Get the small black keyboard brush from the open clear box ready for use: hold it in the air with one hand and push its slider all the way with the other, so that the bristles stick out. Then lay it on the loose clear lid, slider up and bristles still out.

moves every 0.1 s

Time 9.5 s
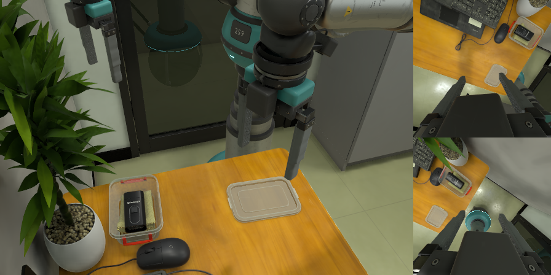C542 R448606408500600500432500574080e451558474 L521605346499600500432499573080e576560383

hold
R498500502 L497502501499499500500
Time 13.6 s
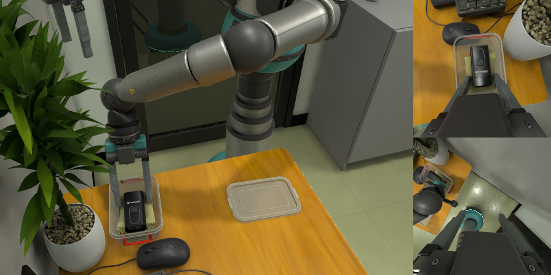C542 R431603427500600500432500574080e441558491 L460669376506593464402499481050e517583391

L500500500500500500490
L500500500500500500490
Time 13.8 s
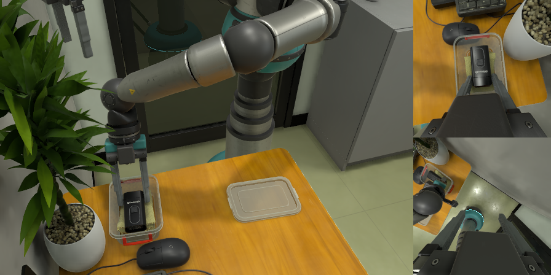C542 R431603427500600500432500574080e441558491 L460669376506593464402499481044e517583391

L500500500500500500490
L500500500500500500490
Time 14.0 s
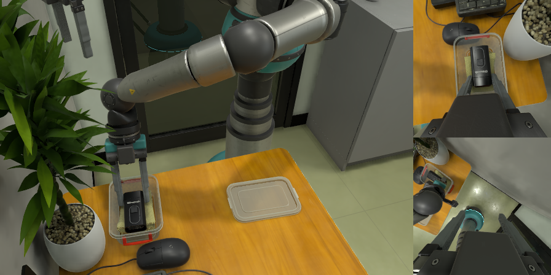C542 R431603427500600500432500574080e441558491 L460669376506593464402499481043e517583391

L500500500500500500490
L500500500500500500490
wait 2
L500496500
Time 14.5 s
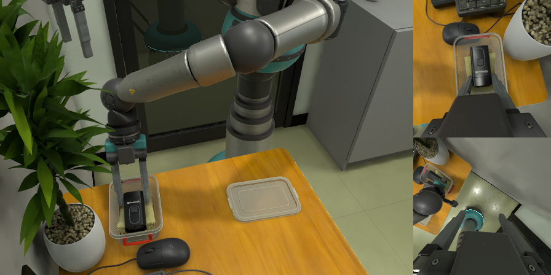C542 R431603427500600500432500574080e441558491 L460669376506593464402499481043e517583391

L500490500
L500482500
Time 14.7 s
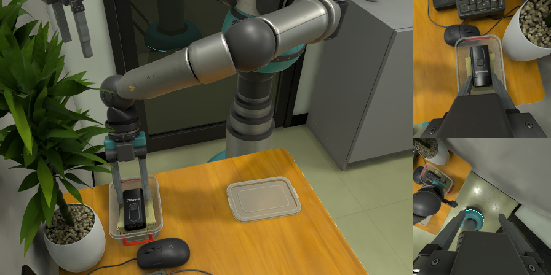C542 R431603427500600500432500574080e441558491 L460666376506593464402499481043e518582391

L501476501
L506470505
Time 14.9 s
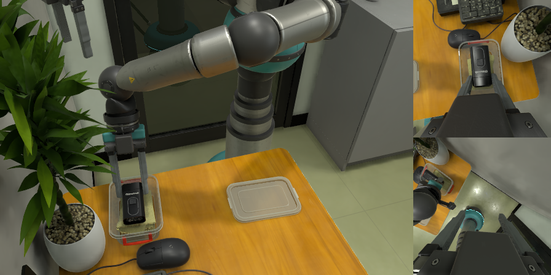C542 R431603427500600500432500574080e441558491 L460662376506593464402499482043e519579391

L509469509
L510473510e509478500
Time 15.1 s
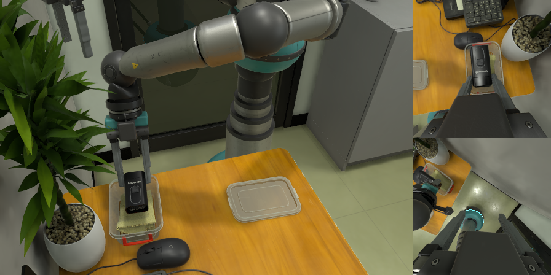C542 R431603427500600500432500574080e441558491 L462655378506593464402499482043e521575390

L509481508
L505490505
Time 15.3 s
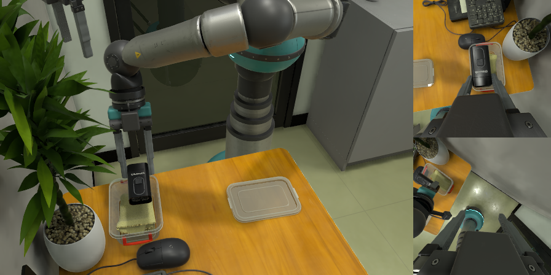C542 R431603427500600500432500574080e441558491 L465650380506593464402499482043e523571390

hold
L500500500
hold
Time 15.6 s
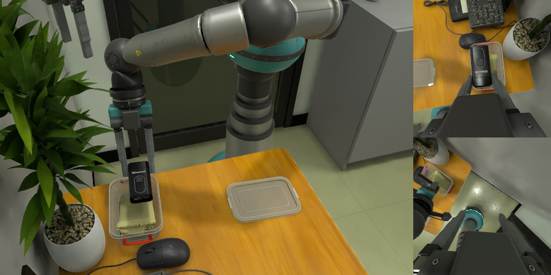C542 R431603427500600500432500574080e441558491 L465650380506593464402499481043e523570390

R501500500 L502500500
R506502497500503499500 L509500503499504498500
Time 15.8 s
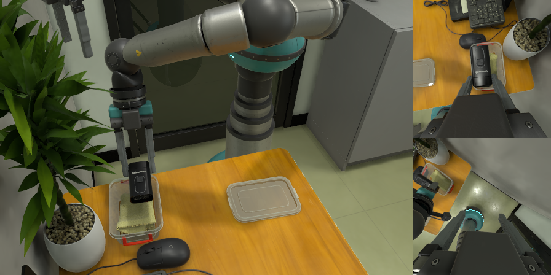C542 R431603427500600500432500574080e441558491 L465650380506593464402499481043e524570390

R513505492501506498500 L518499506499510496500
R524511484502511497500 L529497509498516493500
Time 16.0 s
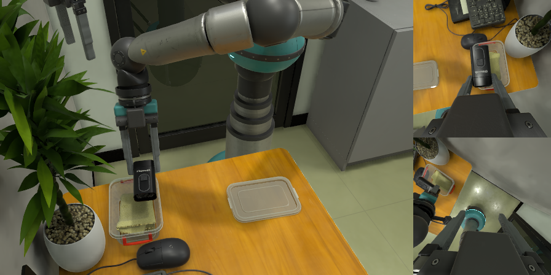C542 R433604425501600501435500576080e442558490 L469650381506592462401502488043e526569389

R534515478502516496500 L538497511498519490500
R540518476503519494500e510502477 L542497513497521489500
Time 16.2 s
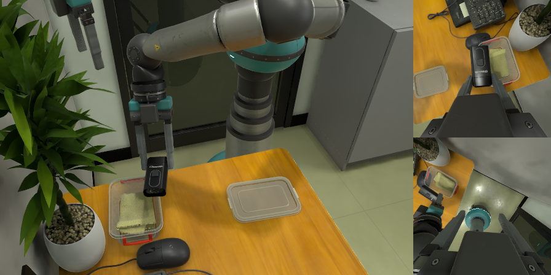C542 R440607420504600502445501583080e443559485 L477649384507591460400508503043e531566387

R541518475503520494500e512502475 L543497514497522489500
R541518473503520494500e513505474 L543497514497522489500
